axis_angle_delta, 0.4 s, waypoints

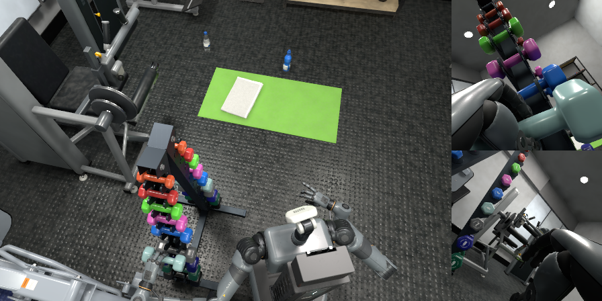R 350 -183 487, 52 58 -63, 41 48 78, 52, tips 17 12 123, 27 81 125, 6 81 124, -22 144 97. L 127 628 670, 68 -46 -56, -56 17 -81, 20, tips 13 -18 124, 24 -54 123, 6 -55 122, -14 -43 56. Base. Camera -271 338 2234, 51 -6 -86, -18 -98 -4

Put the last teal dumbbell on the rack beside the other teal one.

right position: 0.0 -0.1 -0.1; rotation: 0.99 -0.16 0.00 0.2; thumb: 0.0 0.0 0.0; index: 0.0 0.0 0.0; middle: 0.0 -0.1 0.0; ring: 0.0 0.0 0.0
left position: 2.6 -2.5 0.0; rotation: 0.68 0.73 -0.05 0.5; gripper: 0.5; thumb: 0.7 -3.7 -1.1; index: 0.0 1.0 -0.4; middle: 0.0 0.8 -0.4; ring: 0.0 0.0 0.0
base: 0.0 0.0 0.0
